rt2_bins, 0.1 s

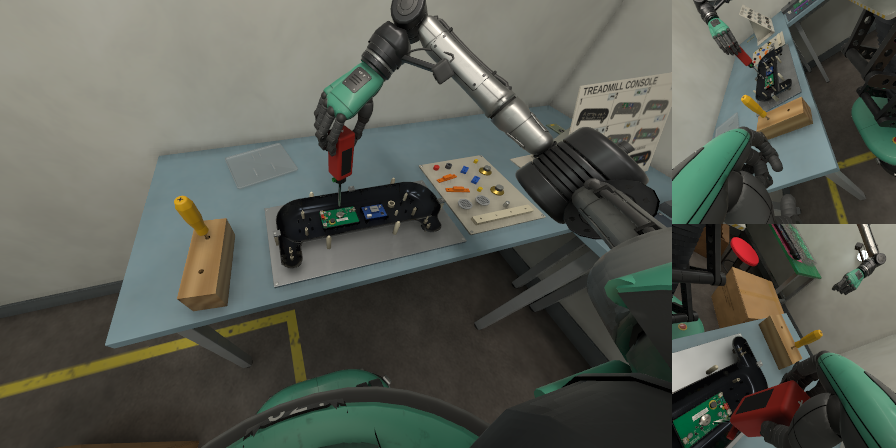R 529 -148 232, 17 10 -98, -42 91 2, 35, tips 22 24 124, 21 74 126, 4 74 126, -13 63 121, -28 68 109. L 342 460 223, -1 0 -100, -26 97 0, 16, tips 17 -25 107, 17 -68 108, 6 -43 74, -10 -41 66, -21 -39 59. Base. Head -15 47. Camera 116 -20 516, 59 -18 -79, -25 -97 2

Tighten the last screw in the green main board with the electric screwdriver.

0 128 134 127 128 128 120 202 128 128 128 128 128 128 128 128 128 128 128 128 128 128 128 128 128 128 128 128 128 214 128 128 128 128 128 128 128 128 128 128 128 128 128 128 128 128 128 128 128 128
